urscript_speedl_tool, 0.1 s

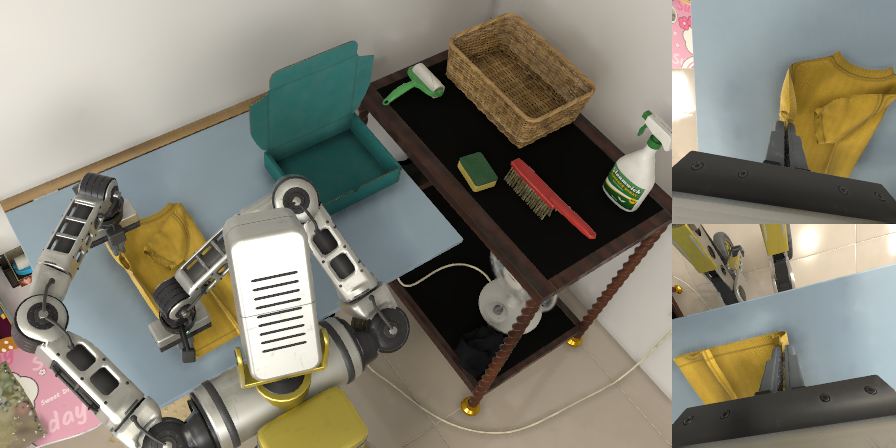R -218 1419 648, 0 100 1, -84 0 -55, 5. L -380 1368 848, 0 100 0, 84 0 55, 3. Base. Camera 1460, 6 82 56, 100 -7 0

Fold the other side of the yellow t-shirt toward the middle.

speedl(in_tool([-0.002, -0.039, -0.004, 0.00, 0.00, 0.00]), a=5) # right
rq_move(241) # right
speedl(in_tool([0.002, 0.116, -0.011, 0.00, 0.00, 0.00]), a=5) # left
rq_move(255) # left
set_base([0.000, 0.000, 0.00])
